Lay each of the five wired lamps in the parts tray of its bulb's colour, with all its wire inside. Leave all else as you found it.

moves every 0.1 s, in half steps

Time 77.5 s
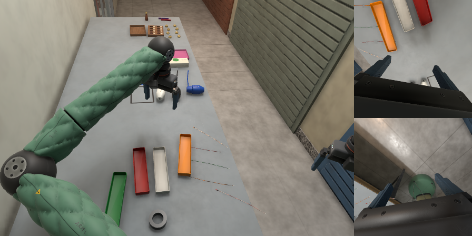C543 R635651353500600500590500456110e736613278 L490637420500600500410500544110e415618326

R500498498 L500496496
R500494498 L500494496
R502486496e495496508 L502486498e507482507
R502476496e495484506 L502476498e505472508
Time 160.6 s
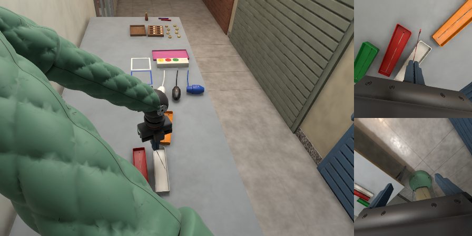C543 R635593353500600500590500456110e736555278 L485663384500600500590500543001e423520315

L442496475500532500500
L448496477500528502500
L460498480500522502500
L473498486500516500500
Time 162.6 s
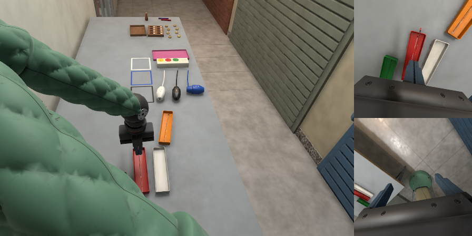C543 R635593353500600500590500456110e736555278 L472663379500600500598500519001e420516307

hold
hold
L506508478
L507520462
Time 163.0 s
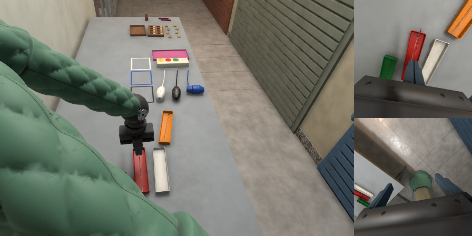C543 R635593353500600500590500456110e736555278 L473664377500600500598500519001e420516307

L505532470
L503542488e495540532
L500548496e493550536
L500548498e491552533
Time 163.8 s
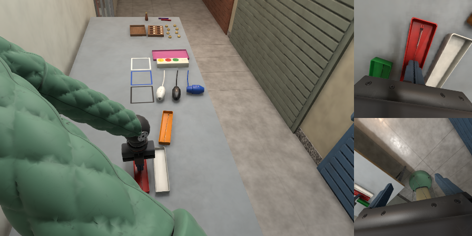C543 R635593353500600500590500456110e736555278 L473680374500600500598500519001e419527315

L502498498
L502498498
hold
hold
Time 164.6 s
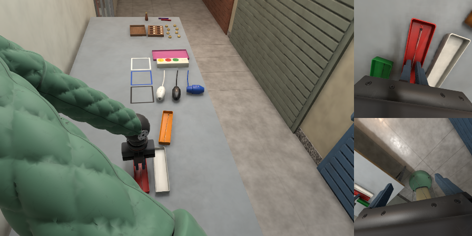C543 R635593353500600500590500456110e736555278 L473678374500600500598500519012e419525313

L502440500500500500540
L507432515500504500540
L515434533500506500540e502492496
L523456558500506500540e498524522
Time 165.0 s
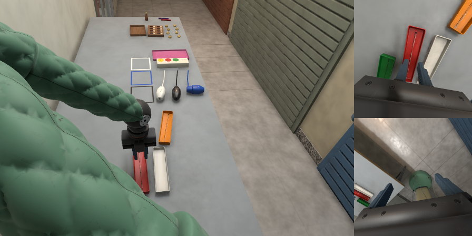C543 R635593352500600500590500455110e736555278 L475665378500600500599500516036e421517309

L531482579500508500538e490562543
L536496592500510500500e489586555
L536498594500510500500e491592557
L533496583502510500500e497584554
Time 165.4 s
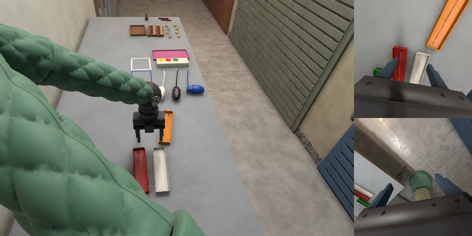C543 R635593353500600500590500456110e736555279 L482663398500600499600500510074e419531318

L528494569502508500500e494586546
L527494561502508500500e496586542
L525494558502508500500e510566547
L525496558502506500500e523548552
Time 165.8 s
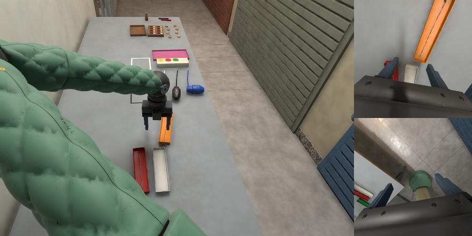C543 R635593352500600500590500455110e736555278 L488663412499600499600501503074e419545326

L523496558502506500500
L525498562502508498500
L530494571502508498500
L530496567500508500500
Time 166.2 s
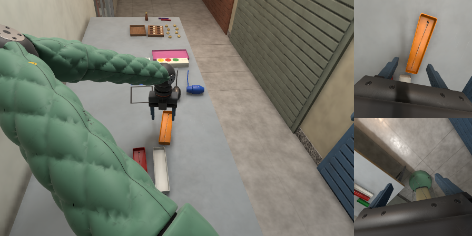C543 R635593353500600500590500456110e736555278 L493663428500600500600500498074e427546337

L525496552500506500500
L515496531502504500500
L505494510
hold
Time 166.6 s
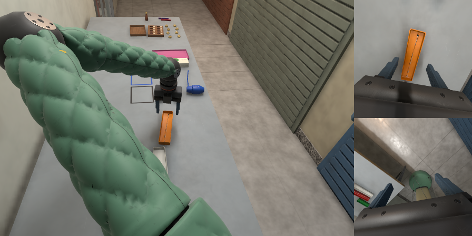C543 R635593353500600500590500456110e736555278 L497663436500600500600500495074e435544343

L498494496
hold
hold
hold
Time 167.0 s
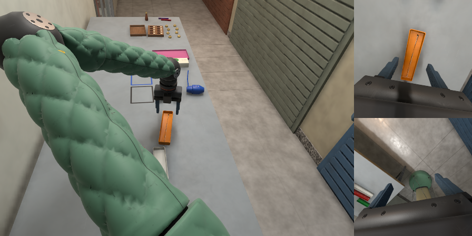C543 R635593352500600500590500455110e736555278 L497663436500600500600500495074e435544344

hold
L496494496
hold
hold
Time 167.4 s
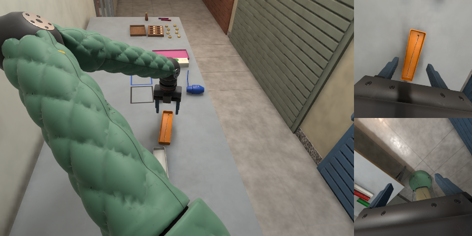C543 R635593353500600500590500456110e736555278 L496663436500600500600500495074e434544343

hold
L499520486500500500492
L498544478
L498556474e518518524
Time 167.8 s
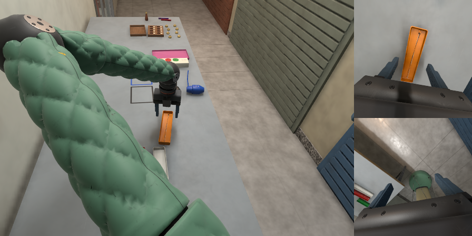C543 R635593353500600500590500456110e736555278 L496668434500600500600500495066e434546344

L498554476e522516526
L497542484e524514526
L499532492
L500518496
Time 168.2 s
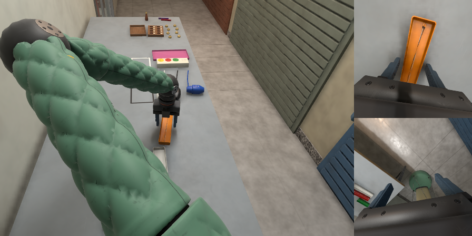C543 R635593353500600500590500456110e736555278 L496679431500600500600500495066e436548346

L500508496
L500500498
hold
hold
L500496496500500500481
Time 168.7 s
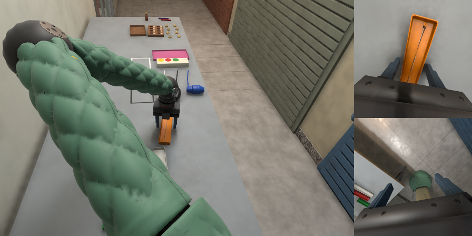C543 R635593353500600500590500456110e736555278 L496680431500600500600500495066e436549347

hold
hold
hold
hold
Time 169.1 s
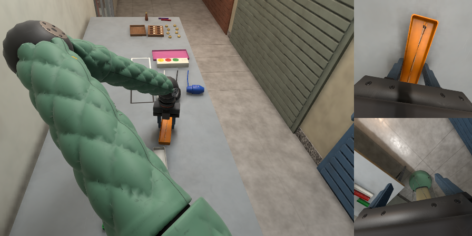C543 R635593353500600500590500456110e736555278 L496681431500600500600500495049e436549347

hold
L500484496500500500496
L500468496
L500450498
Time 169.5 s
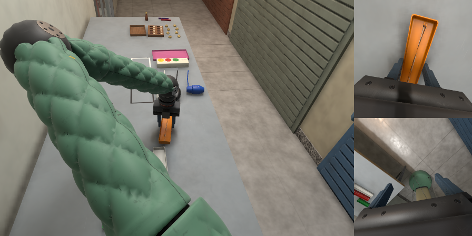C543 R635593353500600500590500456110e736555278 L496678431500600500600500495049e435548346

L501438494
L508440481
L517448465
L526468450
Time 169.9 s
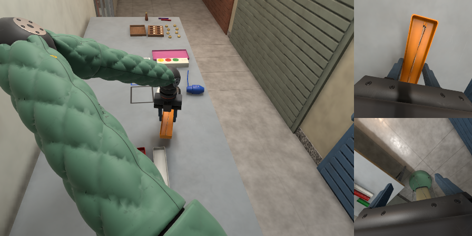C543 R635593352500600500590500456110e736555278 L498666427500600500600500495049e431545340

L534486439e504486498
L536496429e506486501
L541496425e504490500
L541496419e504490500
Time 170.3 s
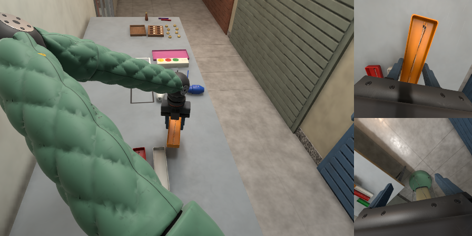C543 R635593353500600500590500456110e736555278 L506665413500600500600500495049e429543337

L541496421
L539494427
L534498435
L527508448
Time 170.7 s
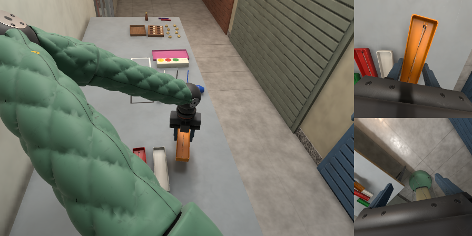C543 R635593352500600500590500456110e736555278 L514665398500600500600500495049e428541335

L519520464
L510534479
L503542492
L500542498
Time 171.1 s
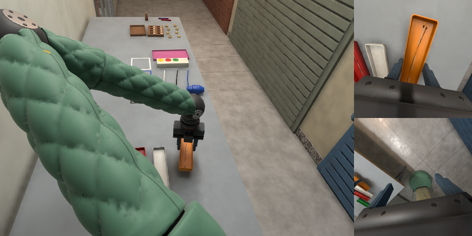C543 R635593353500600500590500456110e736555278 L517673393500600500600500495049e431542339

L500538498
L500524496
L498512496
L498504496
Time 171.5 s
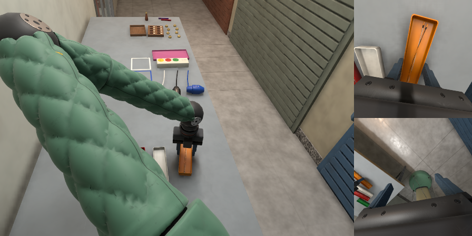C543 R635593353500600500590500456110e736555278 L517680393500600500600500495049e433544342

L500500498502498500513
L500498498
L500498498500500500500
hold
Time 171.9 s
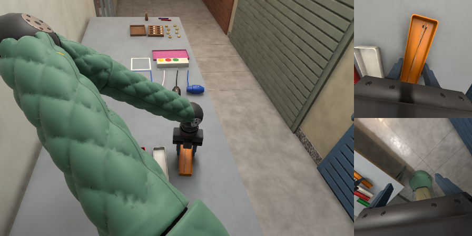C543 R635593353500600500590500456110e736555278 L517681393500600500600500495049e433544342

hold
hold
hold
hold
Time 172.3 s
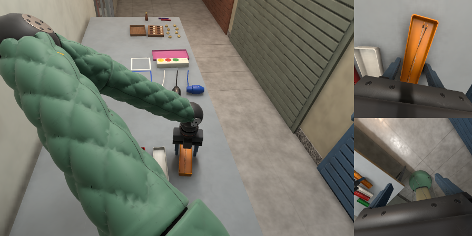C543 R635593353500600500590500456110e736555278 L517681393500600500600500495062e433544342

L500484496
L500470496
L500452496
L500438498500500500513
